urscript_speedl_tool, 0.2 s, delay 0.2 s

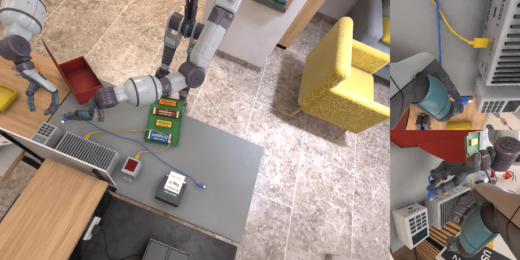R -499 971 485, -21 62 -76, 95 33 0, 31, tips 21 32 153, 30 84 154, 6 83 154. L -425 1098 520, -97 16 -18, -13 -97 -20, 1, tips 23 -41 153, 24 -69 155, 9 -56 78. Base. Camera 1992, 17 90 41, 98 -18 0

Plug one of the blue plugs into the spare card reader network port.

speedl(in_tool([0.027, -0.013, 0.010, 0.04, -0.02, -0.05]), a=5) # right
rq_move(188) # right
set_thumb([0.000, 0.000, 0.000]) # right
set_index([0.000, 0.000, 0.000]) # right
set_middle([0.000, 0.000, 0.000]) # right
speedl(in_tool([-0.013, -0.060, 0.071, -0.02, 0.00, -0.02]), a=5) # left
rq_move(255) # left
set_thumb([0.000, 0.000, 0.000]) # left
set_index([0.000, 0.000, 0.000]) # left
set_middle([0.000, 0.000, 0.000]) # left
set_base([0.000, 0.000, 0.00])
